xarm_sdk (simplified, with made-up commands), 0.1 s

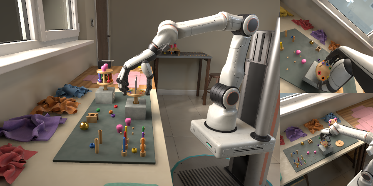R 543 26 126, 0 0 -100, 97 -25 0, 80, tips 21 13 177, 30 115 178, 5 114 178, -17 108 173, -39 111 155. Base. Camera 745 937 410, -23 -93 -30, -97 23 1
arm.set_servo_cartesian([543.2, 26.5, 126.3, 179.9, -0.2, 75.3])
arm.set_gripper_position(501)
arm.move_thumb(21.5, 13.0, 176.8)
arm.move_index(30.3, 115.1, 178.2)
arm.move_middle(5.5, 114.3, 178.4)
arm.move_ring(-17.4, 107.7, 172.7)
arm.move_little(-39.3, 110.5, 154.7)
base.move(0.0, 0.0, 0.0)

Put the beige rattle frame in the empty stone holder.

arm.set_servo_cartesian([543.0, 26.1, 120.0, 179.7, -0.2, 75.2])
arm.set_gripper_position(408)
arm.move_thumb(22.3, 32.5, 175.6)
arm.move_index(29.9, 103.0, 177.2)
arm.move_middle(5.6, 106.3, 177.1)
arm.move_ring(-17.5, 107.6, 172.7)
arm.move_little(-39.2, 110.4, 154.7)
base.move(0.3, 0.0, 0.0)
